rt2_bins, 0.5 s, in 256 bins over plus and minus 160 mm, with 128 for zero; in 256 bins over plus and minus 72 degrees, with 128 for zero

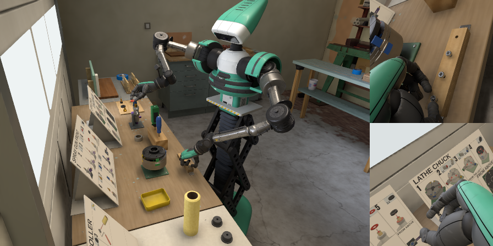R 501 -222 323, 79 21 -57, 25 -97 0, 7, tips 15 31 125, 16 63 125, 6 43 74, -10 40 66, -22 39 59. L 378 104 23, 0 1 -100, -49 87 1, 8, tips 17 -31 106, 18 -63 108, 7 -44 74, -10 -40 66, -21 -39 59. Base. Camera 1074 958 832, -55 -71 -45, -80 60 3

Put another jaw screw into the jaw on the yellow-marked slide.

0 128 128 128 128 128 128 236 128 128 128 128 128 128 128 128 128 128 128 128 128 128 128 129 129 128 128 128 128 254 128 124 128 129 135 129 128 128 128 128 128 128 128 128 128 128 128 128
